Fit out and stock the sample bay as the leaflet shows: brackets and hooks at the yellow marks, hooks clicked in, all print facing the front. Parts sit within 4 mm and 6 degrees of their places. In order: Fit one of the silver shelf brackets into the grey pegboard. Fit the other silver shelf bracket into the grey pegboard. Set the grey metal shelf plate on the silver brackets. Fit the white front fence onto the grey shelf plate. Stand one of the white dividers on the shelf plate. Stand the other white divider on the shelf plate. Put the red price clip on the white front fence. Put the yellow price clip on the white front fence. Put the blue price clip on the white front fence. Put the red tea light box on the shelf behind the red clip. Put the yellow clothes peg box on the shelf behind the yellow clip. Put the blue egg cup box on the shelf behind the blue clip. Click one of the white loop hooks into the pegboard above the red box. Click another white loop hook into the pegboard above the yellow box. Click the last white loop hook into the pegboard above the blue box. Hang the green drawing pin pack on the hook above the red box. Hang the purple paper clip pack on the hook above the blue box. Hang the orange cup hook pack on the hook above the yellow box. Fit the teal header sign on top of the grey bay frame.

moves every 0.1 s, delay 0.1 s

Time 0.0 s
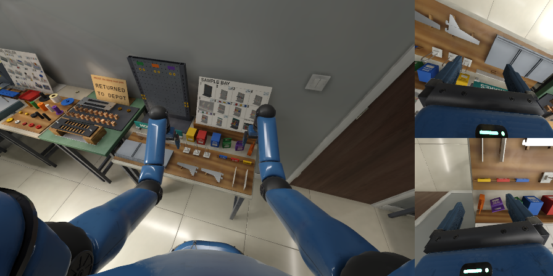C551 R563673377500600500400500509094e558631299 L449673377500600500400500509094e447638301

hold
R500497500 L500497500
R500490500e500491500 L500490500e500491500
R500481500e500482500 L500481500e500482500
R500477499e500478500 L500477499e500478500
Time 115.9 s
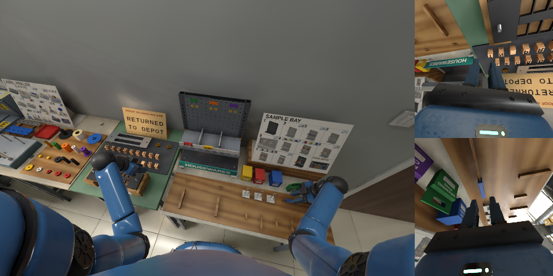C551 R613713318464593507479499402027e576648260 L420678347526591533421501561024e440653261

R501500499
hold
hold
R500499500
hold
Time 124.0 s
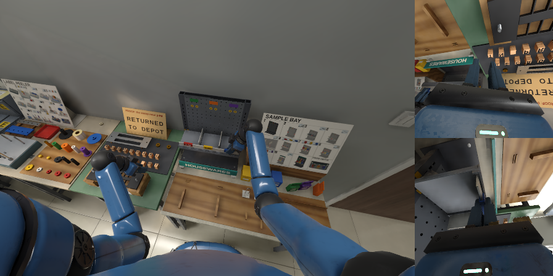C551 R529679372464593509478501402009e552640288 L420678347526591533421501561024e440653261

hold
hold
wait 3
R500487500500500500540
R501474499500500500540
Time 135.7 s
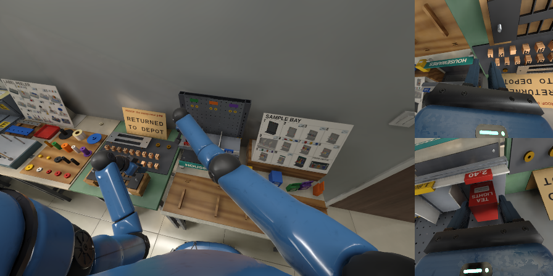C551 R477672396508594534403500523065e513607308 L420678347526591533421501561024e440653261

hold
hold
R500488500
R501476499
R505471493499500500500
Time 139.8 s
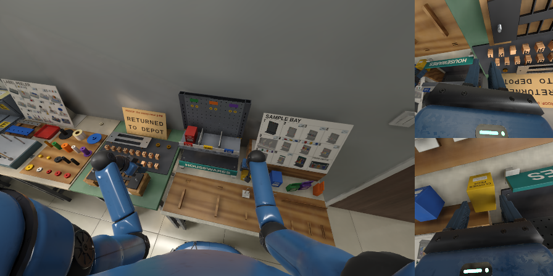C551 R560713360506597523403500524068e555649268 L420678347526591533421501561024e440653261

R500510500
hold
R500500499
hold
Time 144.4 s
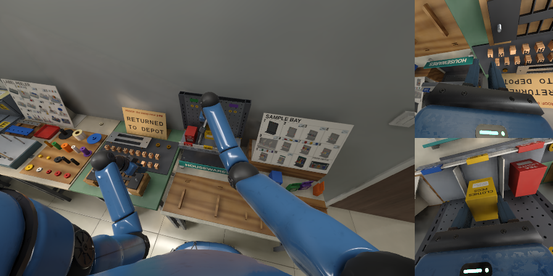C551 R506657394505597524402500522054e529619307 L420678347526591533421501561024e440653261

hold
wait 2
R499513499500500499500
R499526498501500499500
R500530499
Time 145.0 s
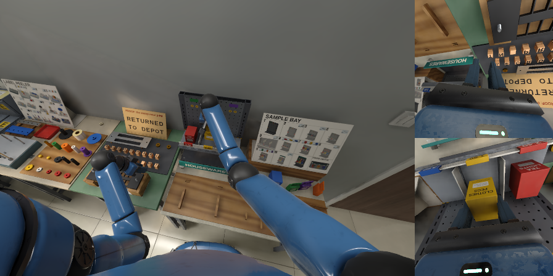C551 R506661394506597524402501522054e529619307 L420678347526591533421501561024e440653261

R500527500
R500520500
R500512499
R500505499
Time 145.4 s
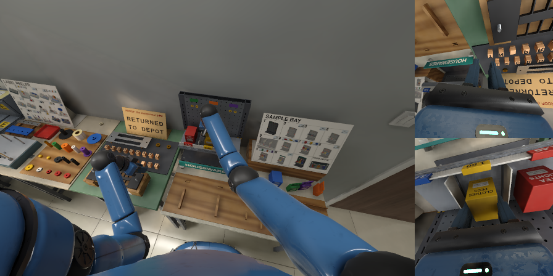C551 R506672394506597524402501522054e530622305 L420678347526591533421501561024e440653261

hold
hold
R500500500500500500514
hold
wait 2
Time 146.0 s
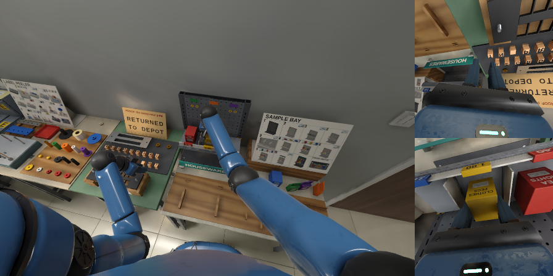C551 R506673394506597524402500522054e530622305 L420678347526591533421501561024e440653261

hold
hold
hold
hold
R501487499
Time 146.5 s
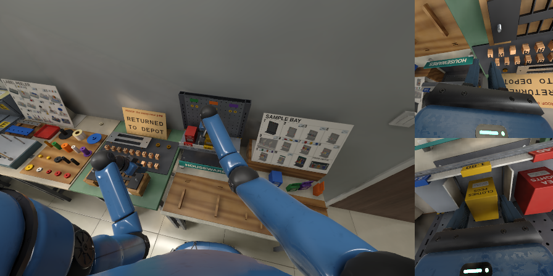C551 R506673394506597524402500522068e530622305 L420678347526591533421501561024e440653261

R502475499
R507469496
R515470492501499500500
R527481484
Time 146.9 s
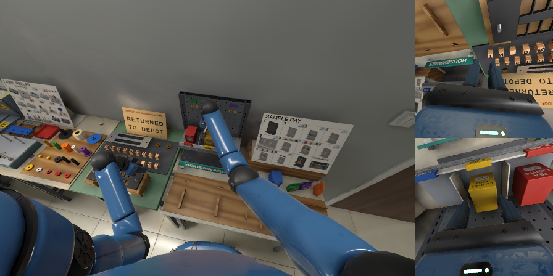C551 R507664393506597525402500522068e530622305 L420678347526591533421501561024e440653261

R538494476501500499500
R543504472501500499500
R542508472
R541510472500499499500
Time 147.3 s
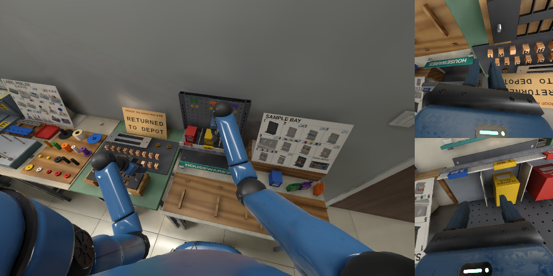C551 R521659384506596527402500521068e538632296 L420678347526591533421501561024e440653261

R541512471
R541515472
R541518475500500499500
R541520478499500499500
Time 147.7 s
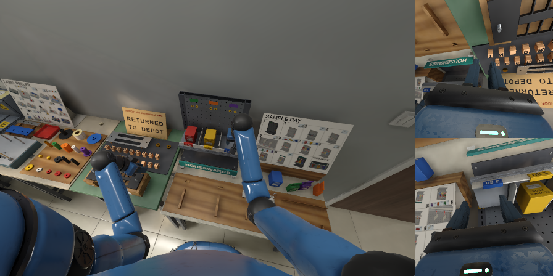C551 R539665371506596527402501520068e547642284 L420678347526591533421501561024e440653261

R541523480498500499500
R541526484498500499500
R541528488497500499500
R540529491497500500500
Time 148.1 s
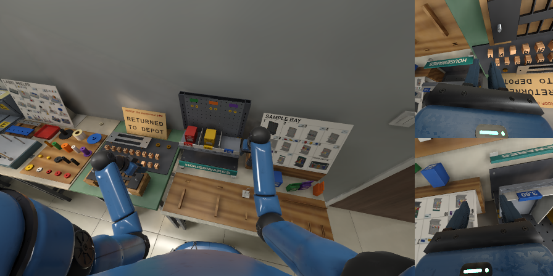C551 R557675362507596526402502520068e553647273 L420678347526591533421501561024e440653262

R539530493497500500500
R539531494496500500500
R540530495496500501500
R540529497496500501500
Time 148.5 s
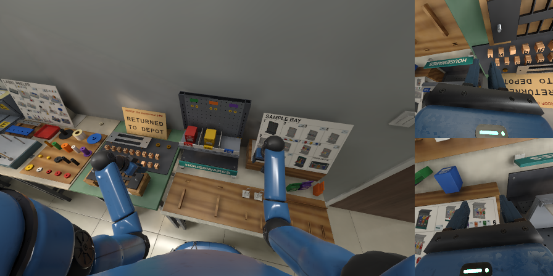C551 R575688359507598520402503519068e558648270 L420678347526591533421501561024e440653261

R540529497496501501500
R540528496496501501500
R538525495497500501500
R528518495498500501500
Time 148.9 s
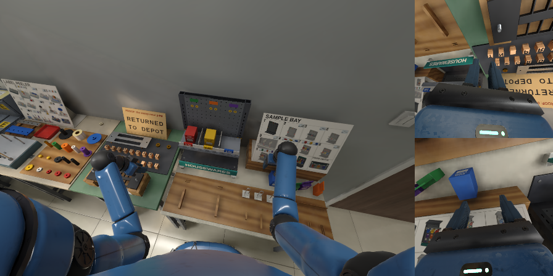C551 R593701357504599514402501520068e565647273 L420678347526591533421501561024e440653261

R518511497498500501500
R511506498
R507503498
R503502499
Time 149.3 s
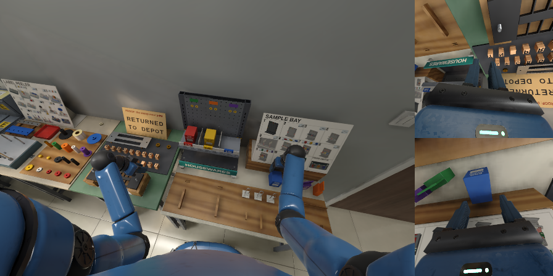C551 R602707355502599511402500519068e569645276 L420678347526591533421501561024e440653261

R502501499499500500500
R502501500
hold
hold
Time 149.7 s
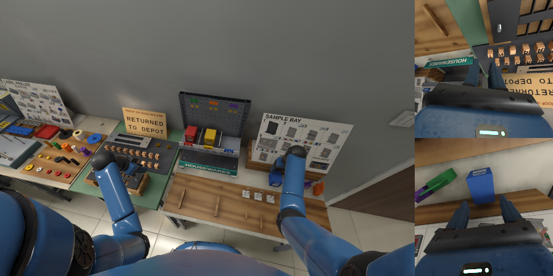C551 R603708355502599510402500519068e570644276 L420678347526591533421501561024e440653261

hold
hold
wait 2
R499513499
R498526499
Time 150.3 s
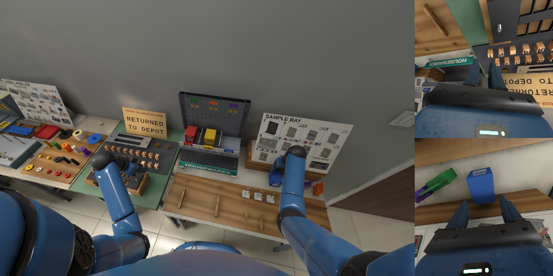C551 R603709355502599510402500519068e570644276 L420678347526591533421501561024e440653261

R499527499
R500519500
R500510500
hold
